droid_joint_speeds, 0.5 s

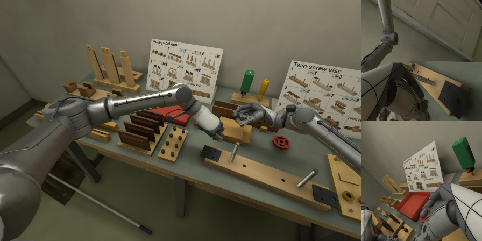R joints 37 48 -40 95 107 -36 30, 664 -108 966, -27 89 -37, 96 26 -8, 5, tips 17 35 122, 18 66 124, 7 46 80, -11 44 71. L joints 58 36 -60 97 102 -54 -78, 596 -37 914, 24 -36 -90, 60 79 -15, 0, tips 18 -40 123, 19 -62 124, 7 -47 75, -11 -44 66. Torso joints 771. Base. Head 11 46. Camera 136 14 1471, 68 13 -72, 18 -98 0

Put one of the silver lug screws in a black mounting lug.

[0.00, 0.00, 0.00, 0.00, 0.00, 0.00, 0.00, 0.95, 0.000, 0.000, 0.000, 0.000, 0.000, 0.000, 0.000, 0.000, 0.000, 0.000, 0.000, 0.000, 0.02, -0.09, -0.20, -0.01, -0.27, 0.15, 0.45, 1.00, 0.000, 0.000, 0.000, 0.000, 0.000, 0.000, 0.000, 0.000, 0.000, 0.000, 0.000, 0.000, 0.000, 0.000, 0.000, 0.000, 0.00, 0.00]
